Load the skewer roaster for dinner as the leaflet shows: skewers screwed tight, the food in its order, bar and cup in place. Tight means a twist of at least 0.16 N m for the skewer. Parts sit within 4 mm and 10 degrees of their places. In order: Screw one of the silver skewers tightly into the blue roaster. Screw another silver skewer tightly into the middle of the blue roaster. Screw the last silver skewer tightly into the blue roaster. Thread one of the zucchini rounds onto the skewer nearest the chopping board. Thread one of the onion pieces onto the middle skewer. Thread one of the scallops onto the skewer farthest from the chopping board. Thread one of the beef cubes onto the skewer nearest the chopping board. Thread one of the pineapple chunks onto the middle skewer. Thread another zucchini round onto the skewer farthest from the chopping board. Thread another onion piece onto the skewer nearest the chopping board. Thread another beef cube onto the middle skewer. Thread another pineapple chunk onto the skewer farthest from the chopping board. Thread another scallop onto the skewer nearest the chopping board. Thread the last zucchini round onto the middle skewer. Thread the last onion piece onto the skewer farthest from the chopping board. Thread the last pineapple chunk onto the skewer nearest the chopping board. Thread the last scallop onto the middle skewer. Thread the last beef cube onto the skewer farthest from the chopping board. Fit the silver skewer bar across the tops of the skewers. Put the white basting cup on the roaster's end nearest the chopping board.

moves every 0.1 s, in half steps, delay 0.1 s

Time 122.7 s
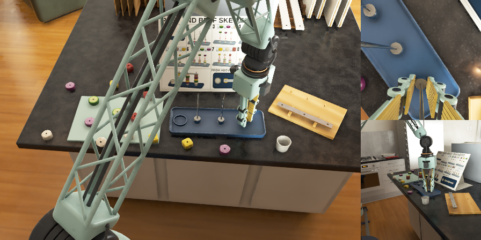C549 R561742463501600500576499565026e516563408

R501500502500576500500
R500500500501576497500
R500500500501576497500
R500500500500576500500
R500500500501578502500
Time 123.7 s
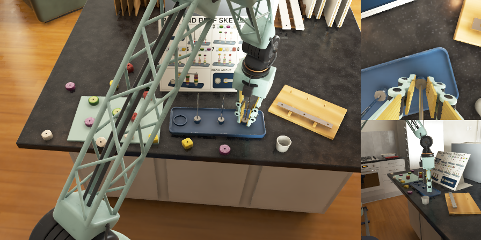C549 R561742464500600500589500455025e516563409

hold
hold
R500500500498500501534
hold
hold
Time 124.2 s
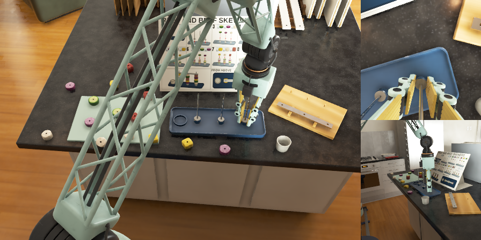C549 R561742464500600500589500454025e516563409

hold
hold
hold
hold
hold
R499486503500498500500
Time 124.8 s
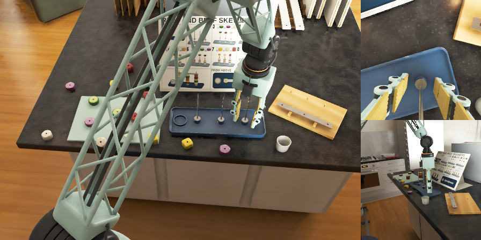C549 R561742464500600500589500454059e516563409

R496462506500496500500
R486448519500480500500
R473454540500452500500
R463466557498432501500
R461468562498424501500
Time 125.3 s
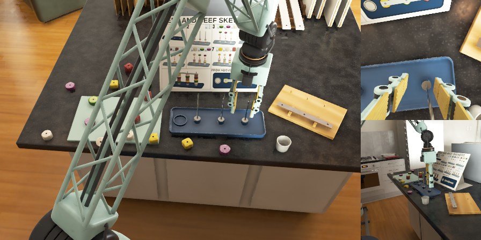C549 R557732469501600500597499476059e511559407

R461468562500424500500
R463468561501424502500
R460470560501426502500
R456470556501426502500
R448472552501426502500
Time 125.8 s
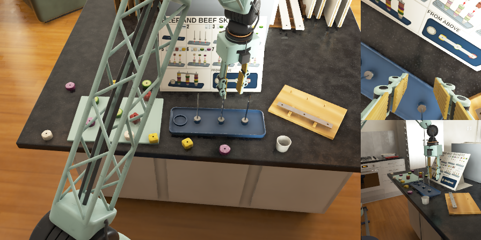C549 R547724486501600499589500545059e502558412

R443474546501426502500
R436478538501426502500
R430482525501426502500
R426488516501426502500
R423492509501426502500
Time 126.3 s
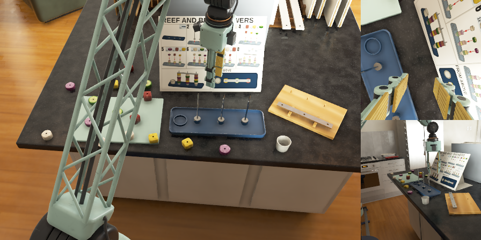C549 R530718496501600499540500592059e492556416

R423496502501426502500
R423496498501426502500
R422496496499426503500
R420496497499426503500
R422496496499428503500
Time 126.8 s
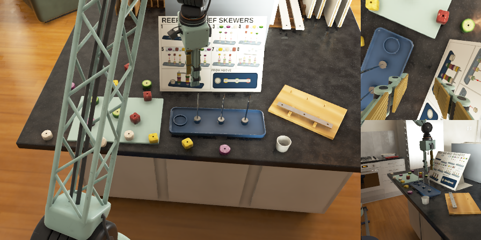C549 R512717496502600500478500598059e480552415

R421496494499426503500
R423496498499426503500
R423498498499426503500
R420496497499426503500
R422496496499426503500
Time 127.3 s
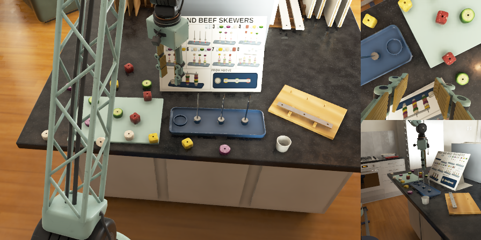C549 R489716495502600501417501555059e469548414

R422496496497426503500
R422496496497426503500
R422498501499428503500
R423500502499426503500
R431508516499426503500
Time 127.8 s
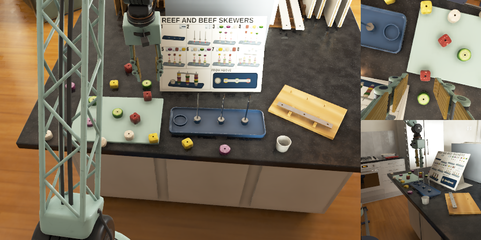C549 R468715495502600500401502490059e458546413

R442520533499426503500
R467530551499426503500
R497536560499426503500
R519538564500426504500
R527542564502426504500
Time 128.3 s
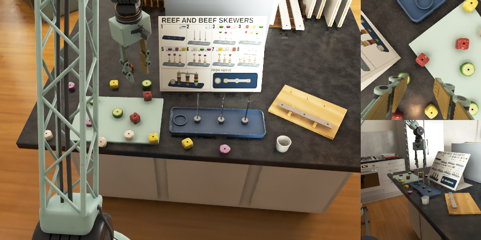C549 R459721506501600499431500428059e452552422

R527544554503438501500
R521544539504460500500
R515534526504480500500
R507516512
hold
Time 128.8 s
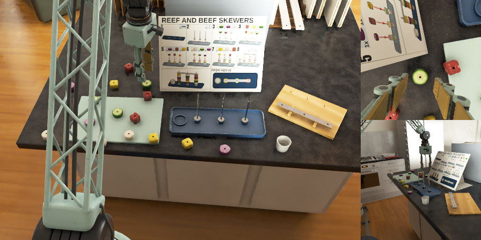C549 R464731517500600499465499406059e456564434

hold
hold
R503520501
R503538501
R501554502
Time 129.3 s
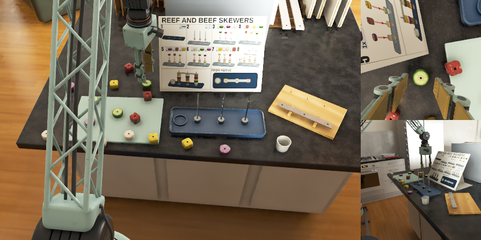C549 R464734517500600500465500406059e456564434

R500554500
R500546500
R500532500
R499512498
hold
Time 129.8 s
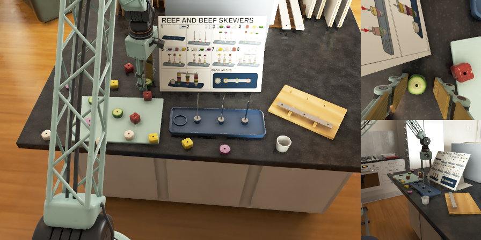C549 R464745517500600500465500406059e457571441

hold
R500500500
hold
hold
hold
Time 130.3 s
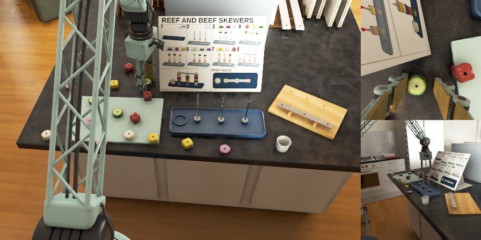C549 R464745517500600500465500406059e457571441

R501500508
R501500517
R500500515
hold
hold
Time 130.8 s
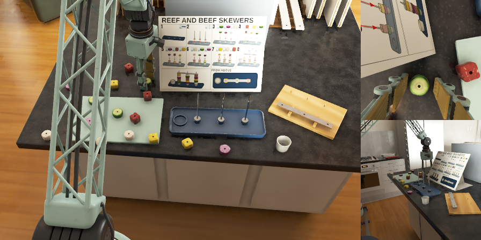C549 R464745520500600500465500406059e457572442

hold
R500500500500500500478
hold
hold
hold
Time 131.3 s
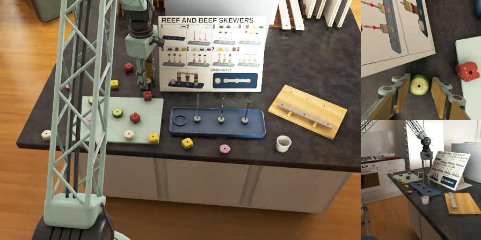C549 R464745520500600500465500406042e457572442

hold
hold
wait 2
R498472496
R497442488500504500500
R494420466500516500500
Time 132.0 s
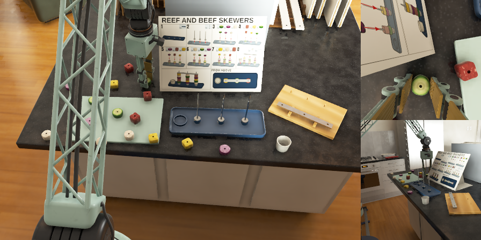C549 R464742519500600500464500407040e457571441

R496422445500528500500
R519428431498532501500
R546438428496532502500
R568452430494532502500
R578458432494532501500
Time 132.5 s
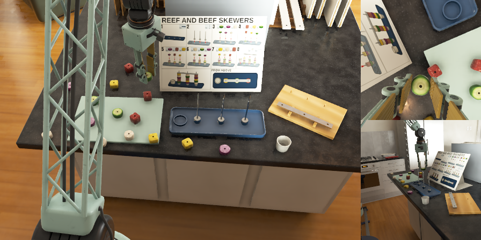C549 R469723504500600502442502419040e457554423

R581460435496534500500
R583460434497534499500
R582460432497532497500
R582462432497532497500
R581464435495532498500
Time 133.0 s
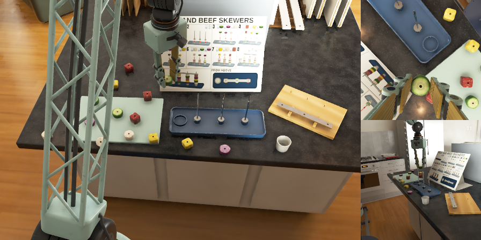C549 R490712486499600502420501440040e468543407

R583462434495534498500
R581462435495534498500
R579464436497532497500
R568476445497524499500
R552490458497516497500
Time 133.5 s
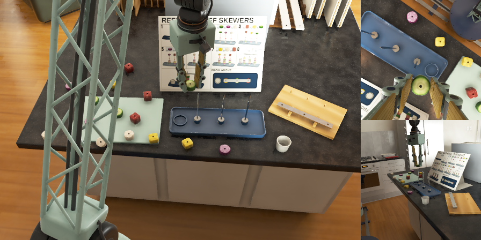C549 R511702469499600502406500466040e476536391

R528498479
R510500493497502497500
hold
hold
hold
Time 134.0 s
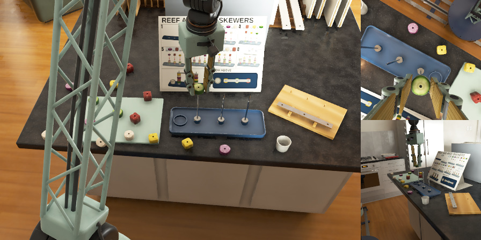C549 R516702465501600500405501470040e478535388

hold
R503508501496500500500
R503514501493500499500
R501520502
R500518500497500499500
R500510500
